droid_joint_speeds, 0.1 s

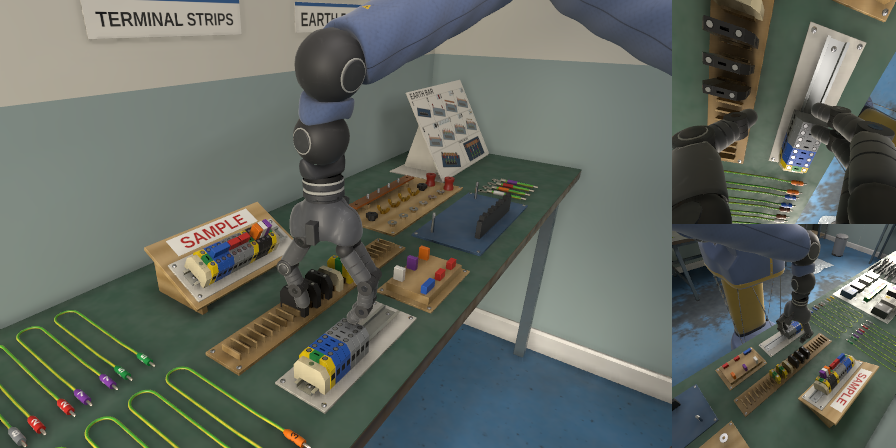R joints 116 34 -119 124 -68 14 -21, 612 -140 61, -5 0 -100, -95 -30 5, 71, tips 0 -47 176, 15 45 178, -15 48 174. Torso joints 574. Camera 203 309 473, 60 -68 -41, -75 -66 1

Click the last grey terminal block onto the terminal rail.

[0.00, 0.00, 0.00, 0.00, 0.00, 0.00, 0.00, 0.54, 0.000, 0.000, 0.000, 0.000, 0.000, 0.000, 0.000, -0.013, 0.017, 0.000]
